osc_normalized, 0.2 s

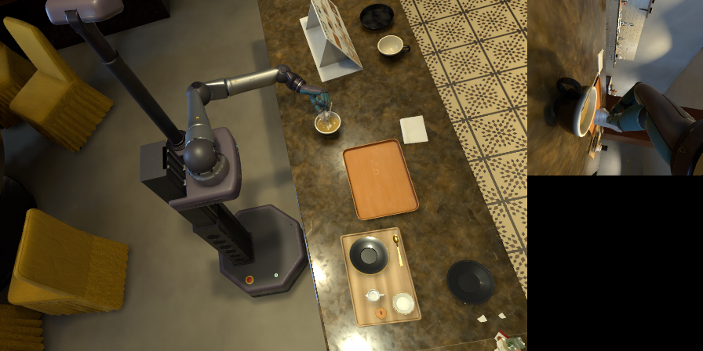R 508 235 120, 9 -86 -51, 99 1 16, 0, tips 16 38 126, 17 54 126, 6 44 68, -10 42 61, -22 40 55. Base. Camera 440 -691 1532, -14 44 -89, 97 -13 -21

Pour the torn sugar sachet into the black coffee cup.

[-0.001, -0.002, -0.007, 0.000, 0.000, 0.000, 1.00, 0.000, 0.000, 0.000, 0.000, 0.000, 0.000, 0.000, 0.000, 0.000, 0.000, 0.000, 0.000, 0.000, 0.000, 0.000, 0.000, 0.000, 0.000]
